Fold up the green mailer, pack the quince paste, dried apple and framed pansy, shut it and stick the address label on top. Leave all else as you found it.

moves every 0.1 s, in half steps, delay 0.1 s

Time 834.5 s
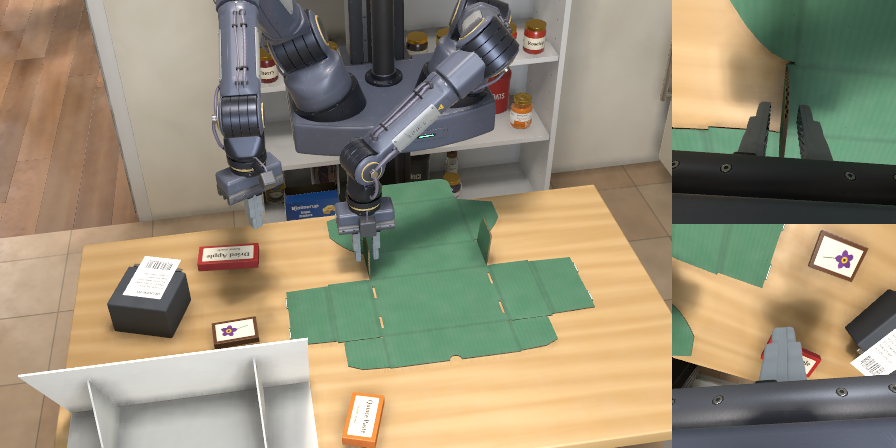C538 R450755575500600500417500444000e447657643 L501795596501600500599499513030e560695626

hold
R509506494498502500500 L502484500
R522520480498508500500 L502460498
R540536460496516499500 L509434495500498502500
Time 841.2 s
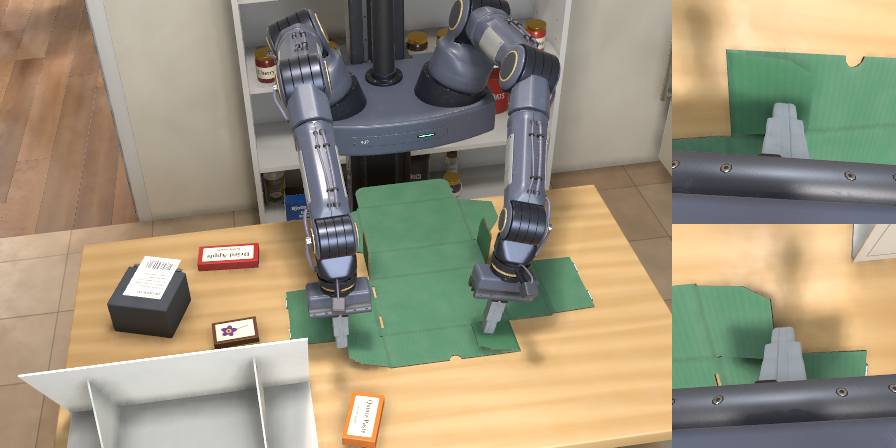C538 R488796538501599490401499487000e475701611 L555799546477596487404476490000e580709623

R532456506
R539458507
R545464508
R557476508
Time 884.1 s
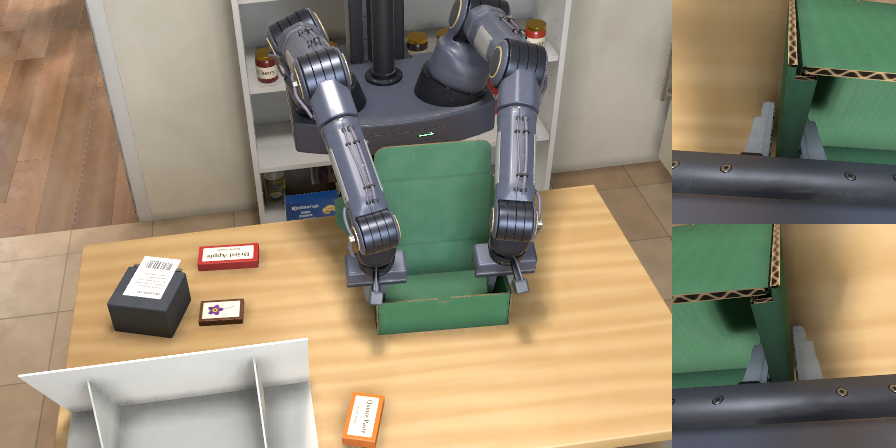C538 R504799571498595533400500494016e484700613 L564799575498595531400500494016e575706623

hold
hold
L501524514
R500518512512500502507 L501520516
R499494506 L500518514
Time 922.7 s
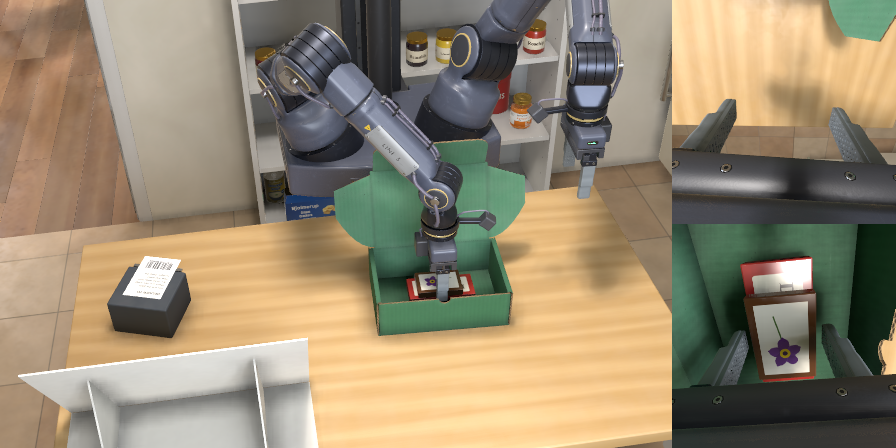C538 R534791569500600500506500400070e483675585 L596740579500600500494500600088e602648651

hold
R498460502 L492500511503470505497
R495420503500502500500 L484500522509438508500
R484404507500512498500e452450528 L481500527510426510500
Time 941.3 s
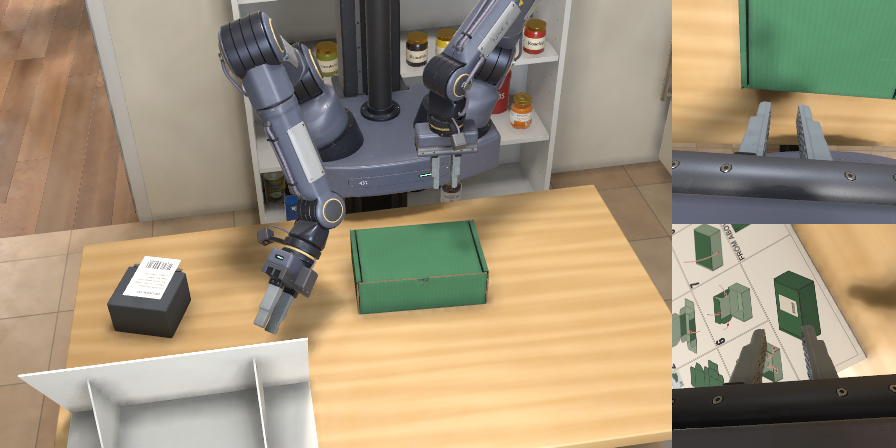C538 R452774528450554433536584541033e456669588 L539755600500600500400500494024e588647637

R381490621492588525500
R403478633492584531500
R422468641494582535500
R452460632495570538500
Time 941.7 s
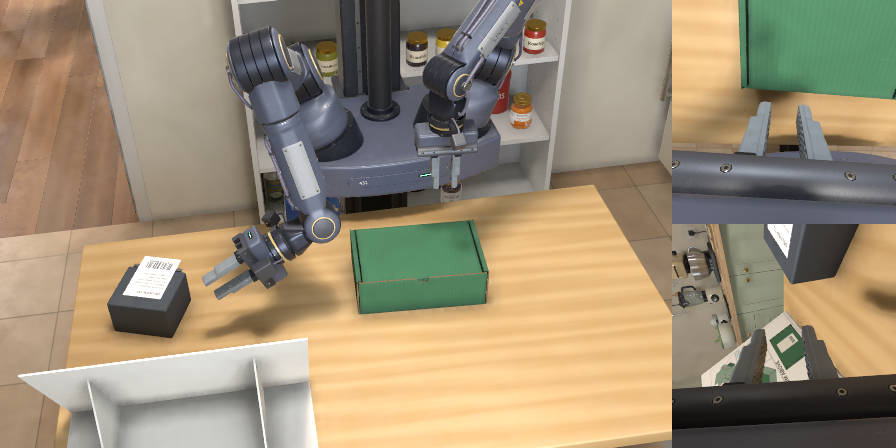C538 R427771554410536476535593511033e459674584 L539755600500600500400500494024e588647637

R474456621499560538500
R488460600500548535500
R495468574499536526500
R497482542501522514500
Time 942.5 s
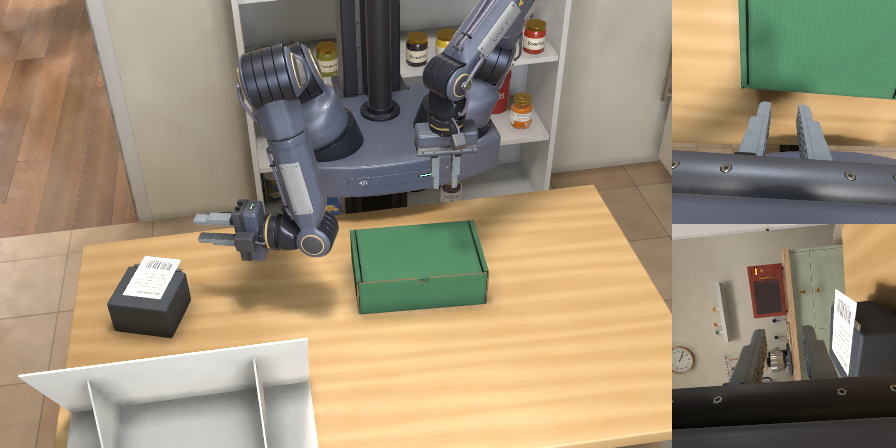C538 R421760581402507521507600498033e463680580 L539755600500600500400500494024e588647637

R479562504500502500500
R473576505
R472572507
R466566510500502500500
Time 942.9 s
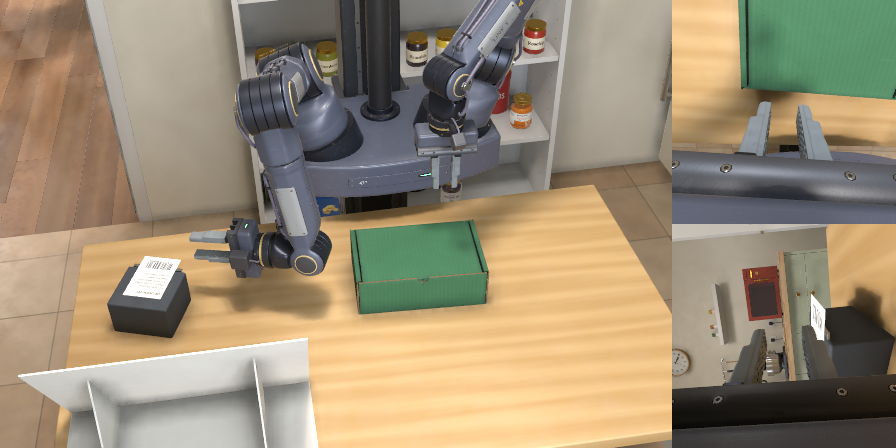C538 R417773582403507522506600499033e462690575 L539755599500600500400500494024e588647637

R455558512
R449534513
R451514514498500498500
R470500509
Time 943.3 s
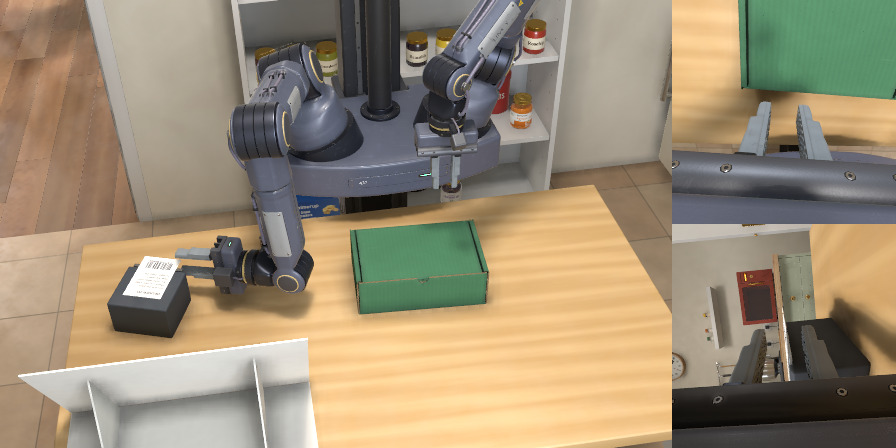C538 R407783584403506523506600499033e458701572 L539755600500600500400500494024e588647637

R491498505
hold
R502500502500500500467
hold
hold
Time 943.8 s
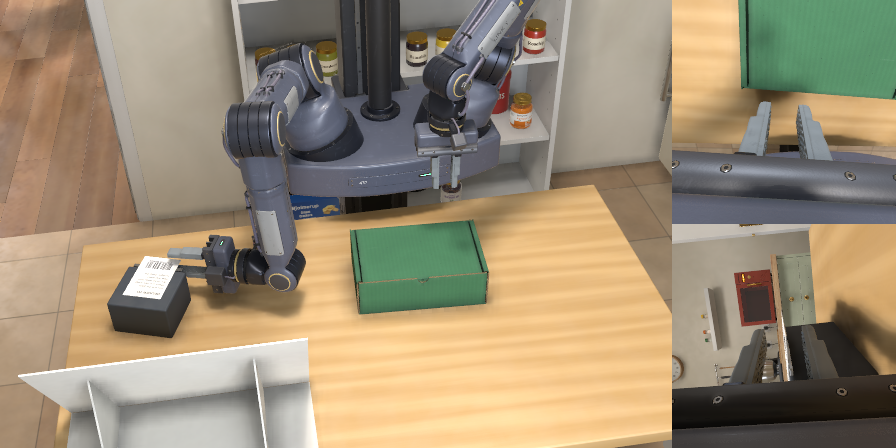C538 R405783585403507523507600498033e456701572 L539755600500600500400500494024e588647637

hold
hold
hold
hold
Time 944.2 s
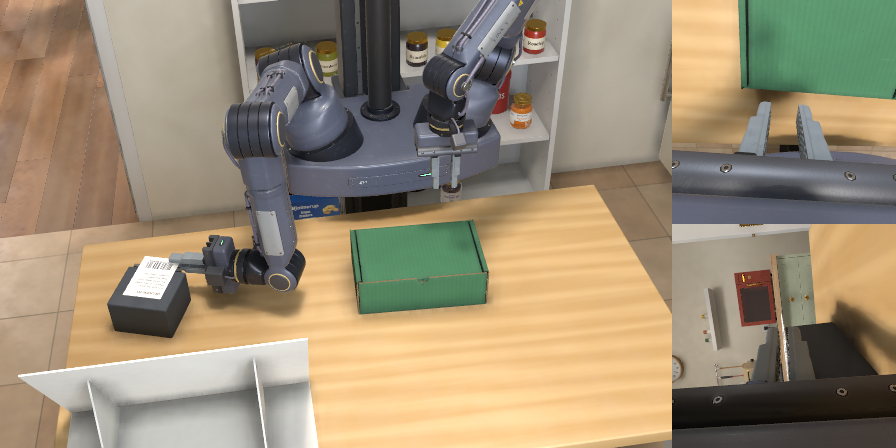C538 R405783585403507523507600498001e456701572 L539755600500600500400500494024e588647637

hold
R502496502502500500500
R500490502509500497500
R500482500517500495500
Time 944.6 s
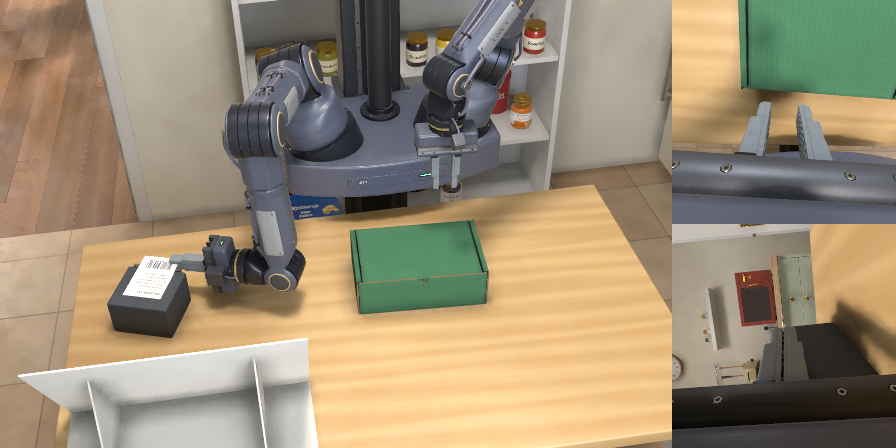C538 R405783585403507523507600500000e456701572 L539755600500600500400500494024e588647637

R500478500521500496500
R500478500521500496500
R500478498521500496500
R500476498519500495500
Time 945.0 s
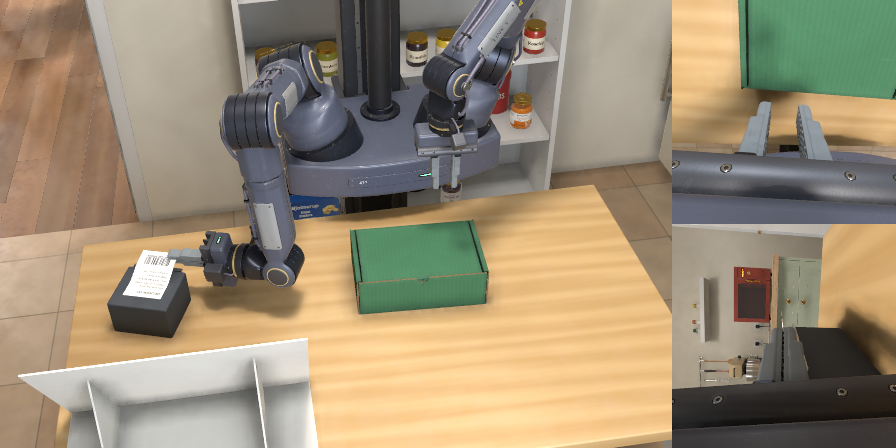C538 R404779584403507524511598515000e455697573 L539755600500600500400500494024e588647637

R499464496
R497450491504500499500
R498442489
R498440489
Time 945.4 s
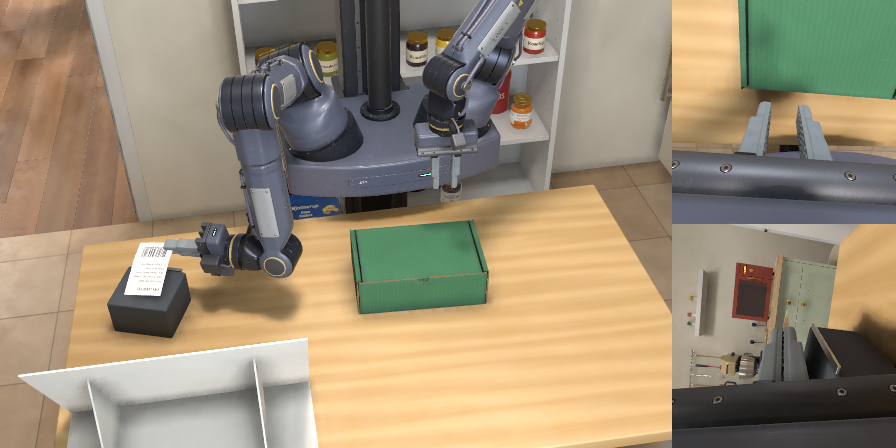C538 R404770582403507525513597522000e454690576 L539755600500600500400500494024e588647637

R497444491
R499452494
R499470496
R500490500
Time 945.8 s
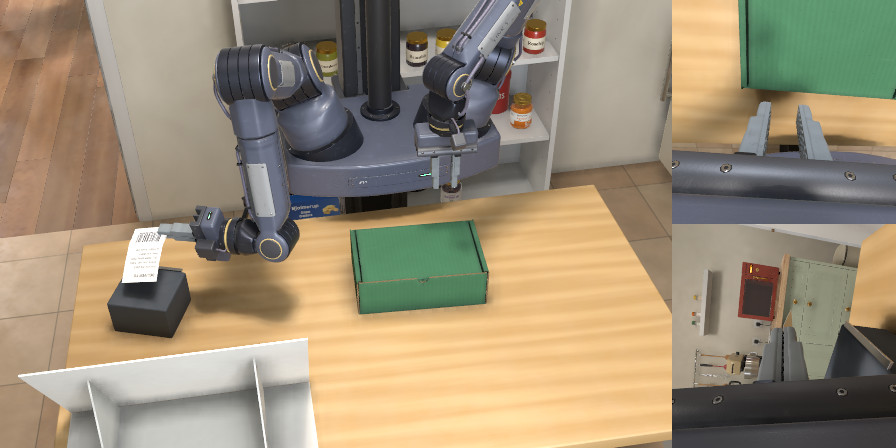C538 R404759580403507525513597522000e454679581 L539755600500600500400500494024e588647637

hold
hold
R492490464500474502500e499492506
R487480425500448500500
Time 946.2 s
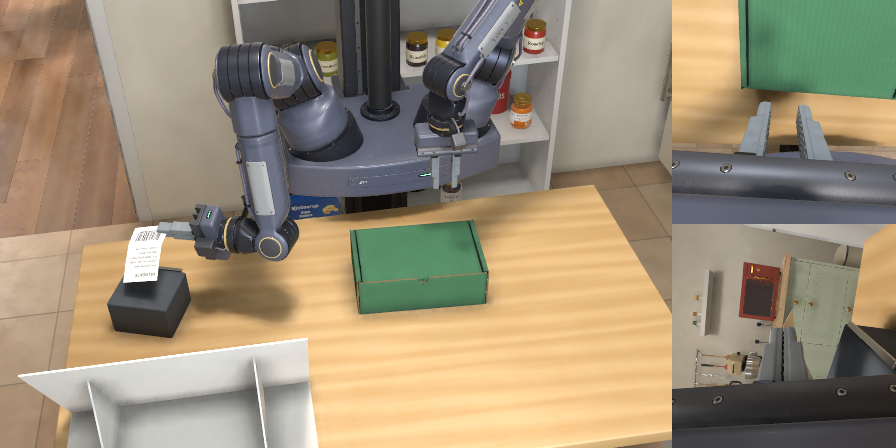C538 R403759579403507523512597522000e454679582 L539755600500600500400500494024e588647637

R495476404500434500500
R508476398500430500500
R526478399500430500500
R542478400500428500500
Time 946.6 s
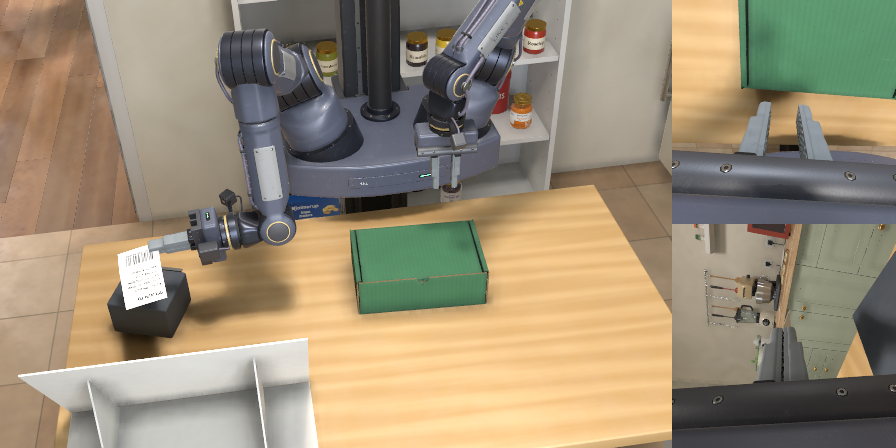C538 R403754558403507475500597526000e455674585 L539755600500600500400500494024e588647638

R559480409500430500500
R577482412500428500500
R591486421500428500500
R604488431500428500500
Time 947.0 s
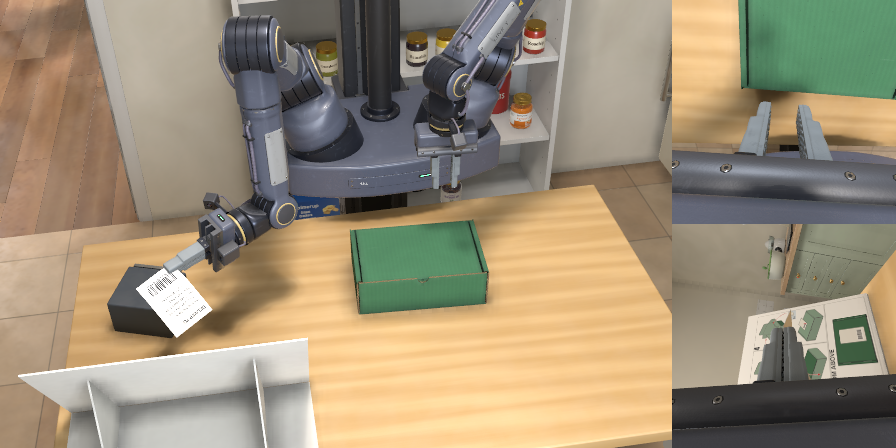C538 R417751538428507431487597522000e457669588 L539755600500600500400500494024e588647638

R613490445500428500500
R621492457500428498500
R629496470500430498500
R637500482498428500500
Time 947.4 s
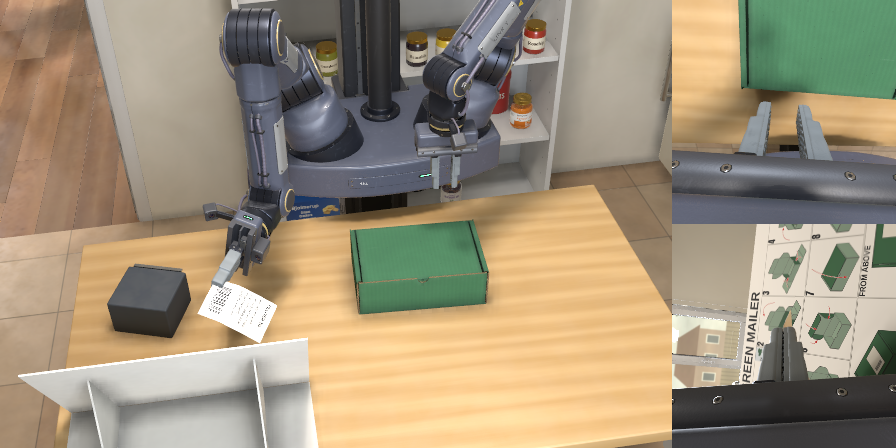C538 R441749527472507404479597514000e457667590 L539755600500600500400500494024e588647638

R639504496498428500500e510508492
R640506511500426500500e512508490
R636510526500428500500e510510488
R631514540500428500500e511516486
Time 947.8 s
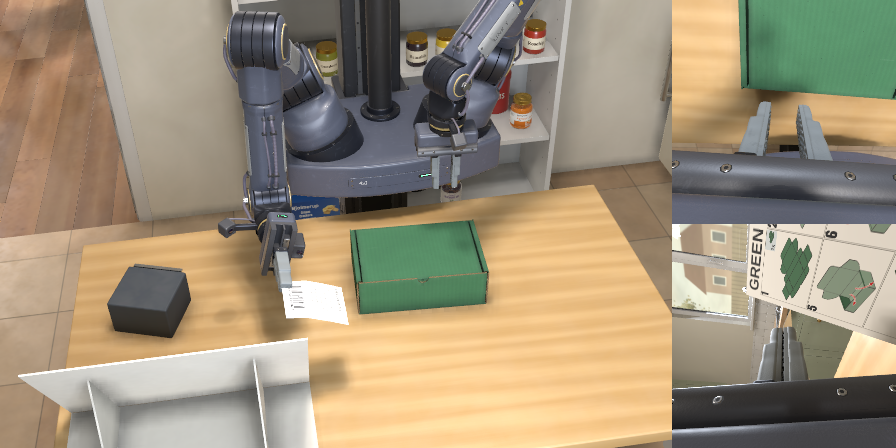C538 R470750526523507403475597501000e459668589 L539755600500600500400500494024e588647638

R624516555500428500500e513520484
R616518565500428500500e515522482 L496500501
R604522577500428500500e518526481 L472510495
R590524587500428500500e520530481 L445520488
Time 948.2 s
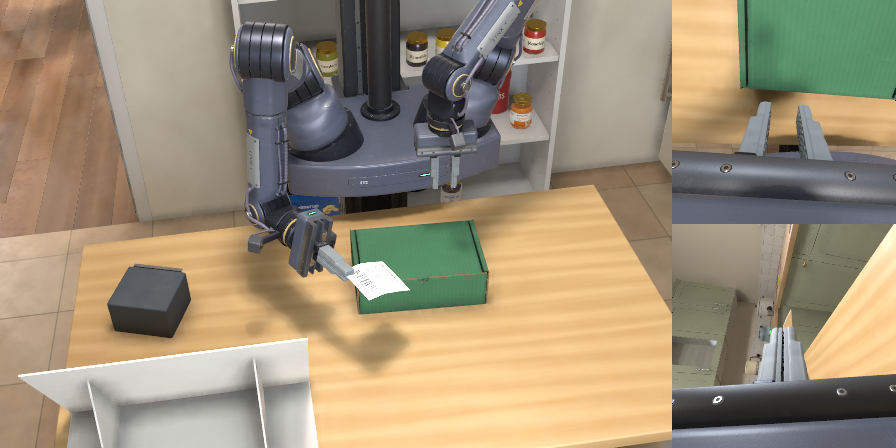C538 R496754538568507427478597488000e462672586 L538755599500600500400500494024e588647637

R575526594500428500500e522532480 L426526483
R561526604500426500500e524534478 L420528484
R543528611500426500500e524536478 L427526485
R528532606502432500500e524540480 L445524488
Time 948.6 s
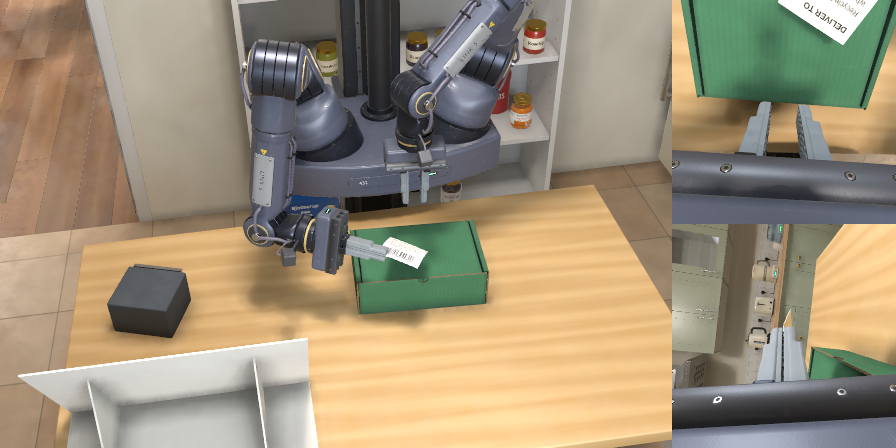C538 R511760558596507471487597479000e467678581 L523761596500600500400500494024e577651625

R516546582506448499500e523552476 L468540494
R507560550510466500500e517564471 L488560500
R503560517512482500500e511562473 L500570502
R503546496514494500500 L502566502
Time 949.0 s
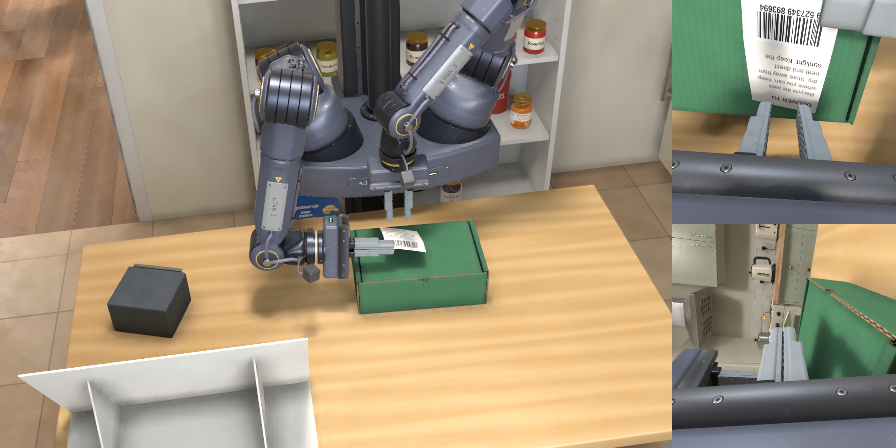C538 R514771572600507504494598481000e471688576 L517771594500600500400500494024e569656617

R501526494 L502556502
R500508500502500500510 L500542502
L501522504
R502498502 L501512504
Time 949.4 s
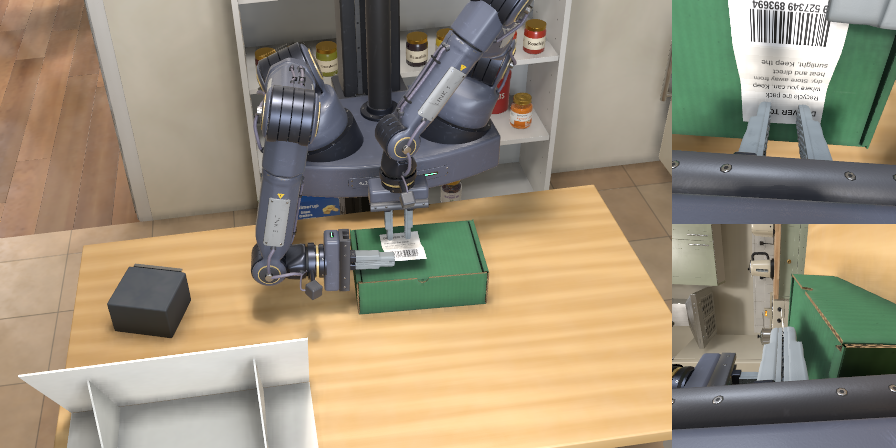C538 R514776571600507506494599486000e471695574 L517781594500600500400500494024e563661611

hold
hold
hold
hold
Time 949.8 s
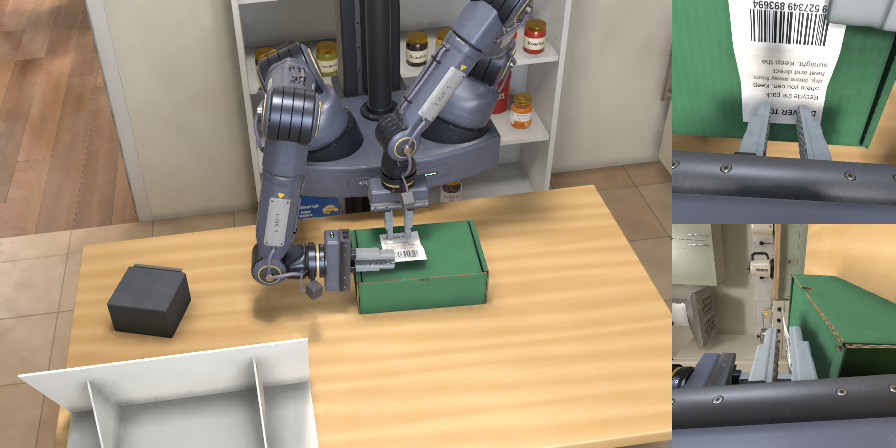C538 R514776571600507506494599486010e471695574 L517781594500600500400500494024e563661611

hold
R474498499
R446496496500500500511e447496499
R426484495e430486504
R425468497500500500536e433472512 L502510502
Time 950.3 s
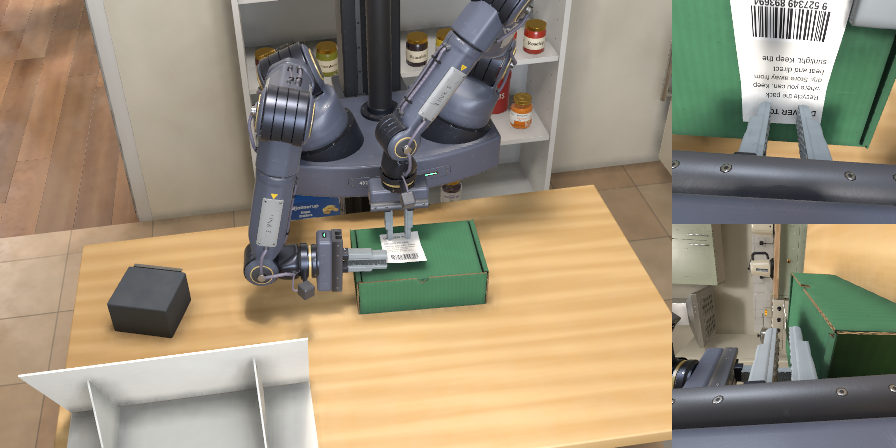C538 R508775571600507506494599486010e466695573 L517781594500600500400500494024e563661611

R433454498e429456524 L501496494
R438442497500500500540e436446531 L503484482
R441434498e449446534 L504488468
R445434498500500500529e448446540 L504500464
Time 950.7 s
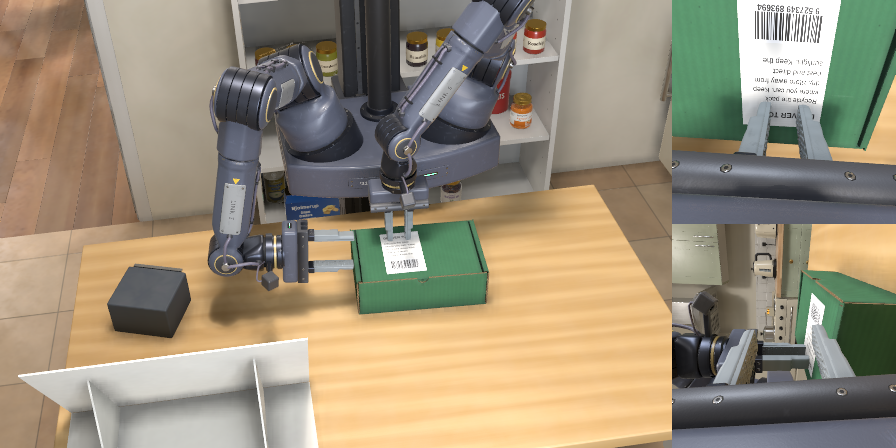C538 R493767570600507506494599486059e452687578 L517780592500600500400500494024e564662611

R451442499e457456537 L504516478
R460452499e466466533 L501520492
R478472500e478482519 L502512500
R494490501 L502510500
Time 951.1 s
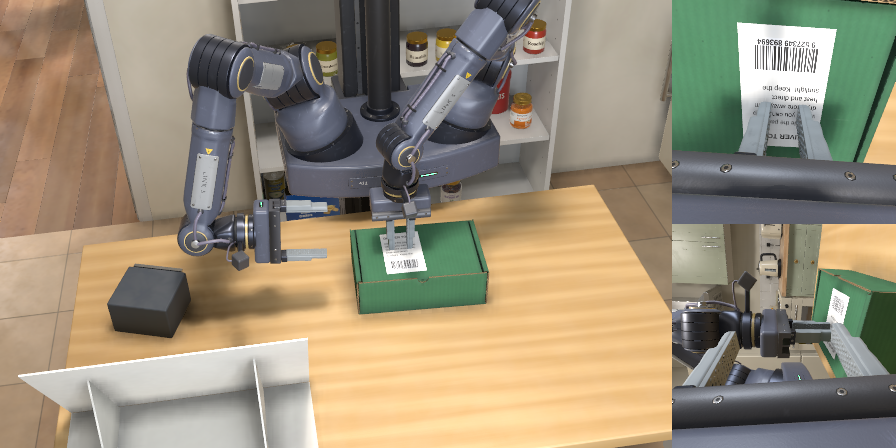C538 R482754569600507506494599486088e442676586 L517781587500600500400500494024e565664608

L501496492
L503484480
L503488470
L504500466
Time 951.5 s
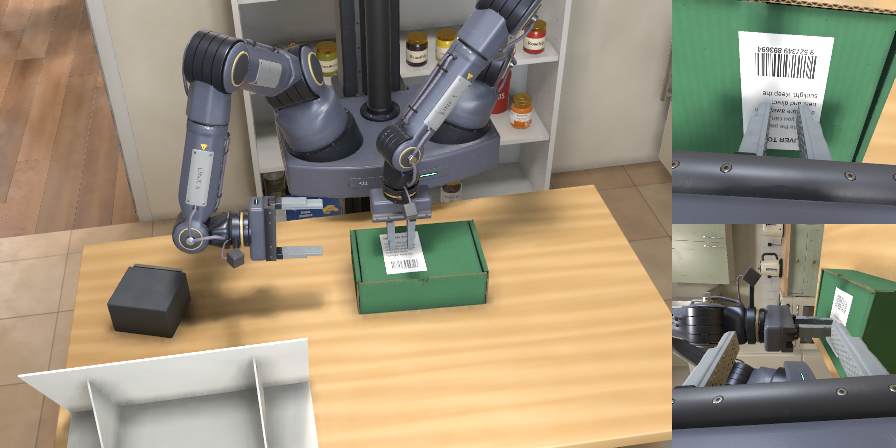C538 R481753569600507506494599486088e441676587 L517780585500600500400500494024e566664608

L502514476
L503520494
L502514502
L502508500
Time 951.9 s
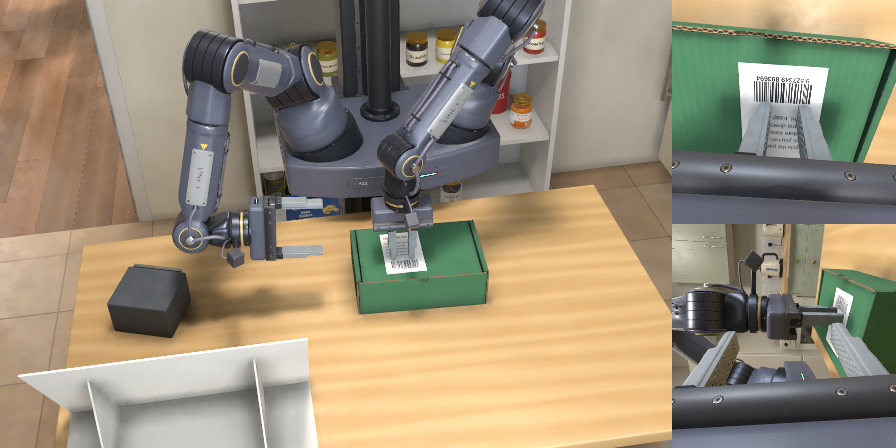C538 R481753569600507506494599486088e441676587 L518781580500600500400500494024e566667606

L503496492
L503484482e515504497
L503486470
L504502466
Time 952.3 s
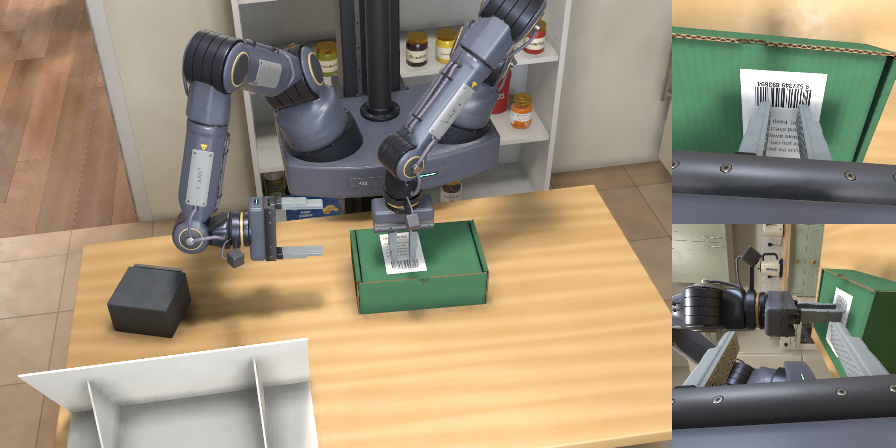C538 R481753569600507506494599486088e441676587 L518780577500600500400500494024e567667606

L504516478
L501520492
L502512502
L502506502
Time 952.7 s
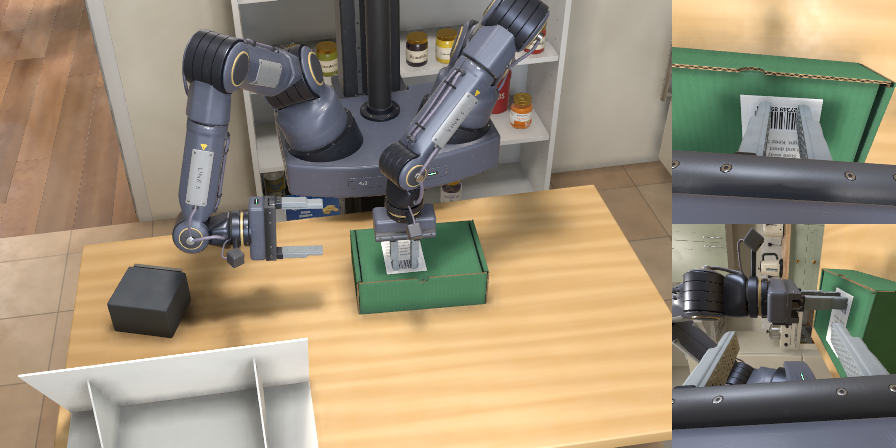C538 R481753569600507506494599486088e441675587 L518782572500600500400500494024e567670603

L502482502
L507452505500500500511
L527422511
L549414519500500500526
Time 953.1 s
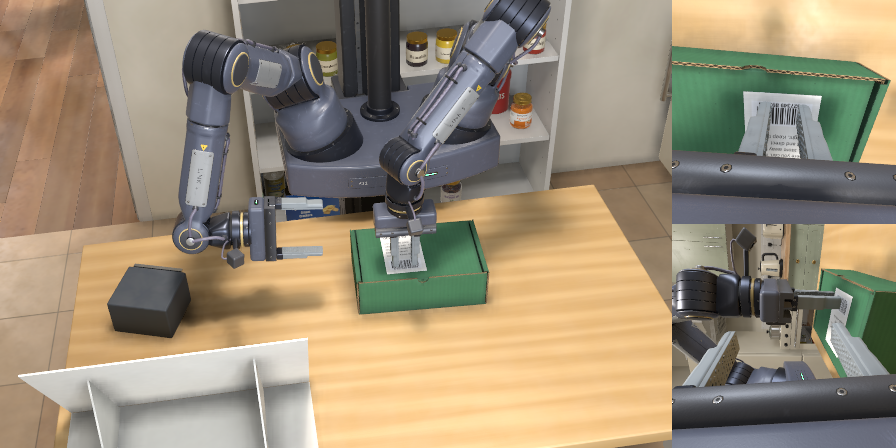C538 R481753569600507506494599486088e441676587 L519777572500600500400500494024e569667605

L571422525
L584432529500500500519
L590438532
L590436532500500500515
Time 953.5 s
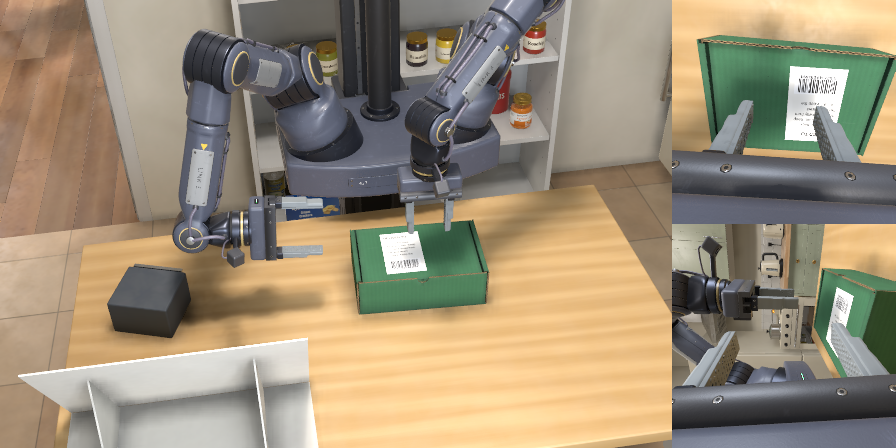C538 R481753569600507506494599486088e441676587 L532761577500600500400500494064e581657619

L584440529e555474577
L581444526502500500509
L567456524
L551464519
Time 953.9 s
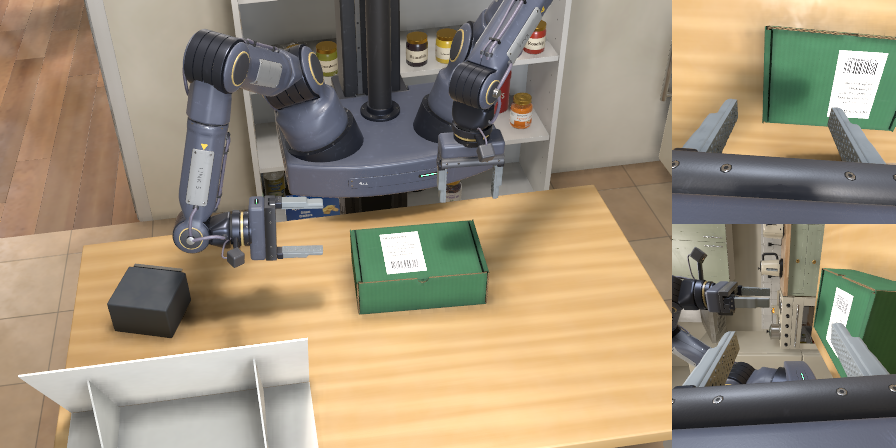C538 R481753569600507506494599486088e441676587 L551748583499600500400499494088e593650636

L528480513500500498500
L511492506
hold
hold
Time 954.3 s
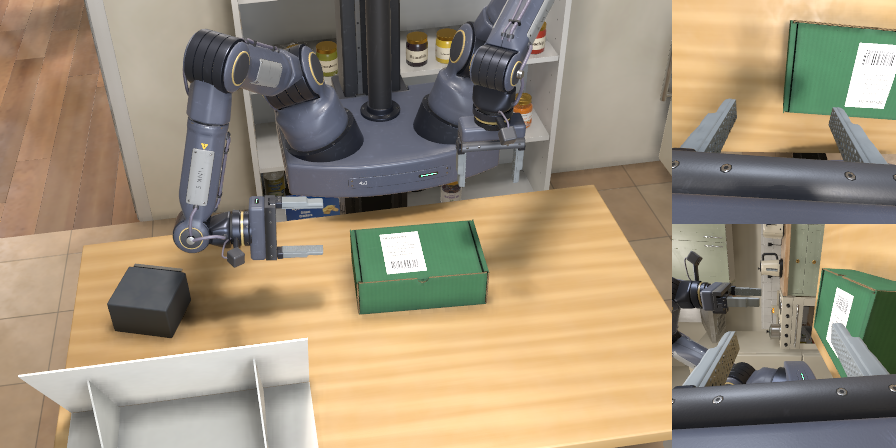C538 R481753569600507506494599486088e441676587 L558743585500600500400500494088e596648644

hold
hold
hold
hold
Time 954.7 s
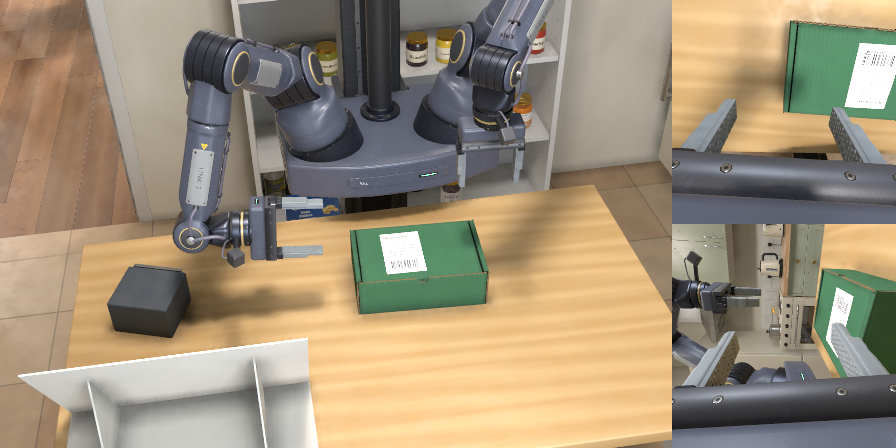C538 R481753569600507506494599486088e441676587 L558743585500600500400500494088e596648643

hold
hold
hold
hold
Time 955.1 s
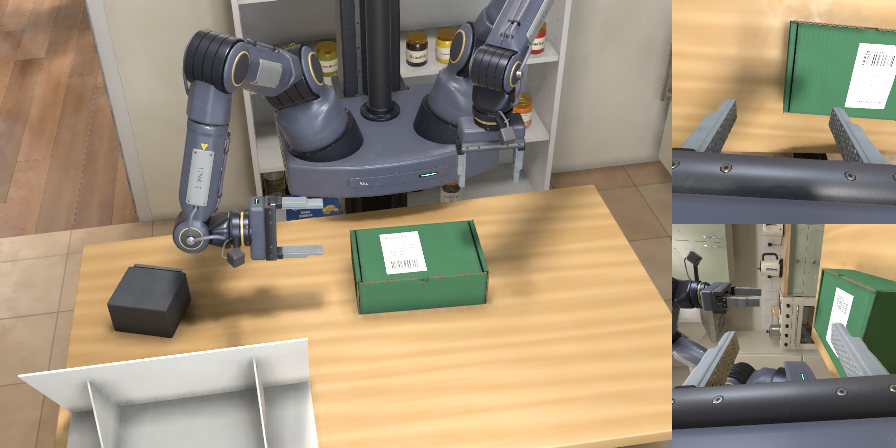C538 R481753569600507506494599486088e441676587 L558743585500600500400500494088e596648643

done
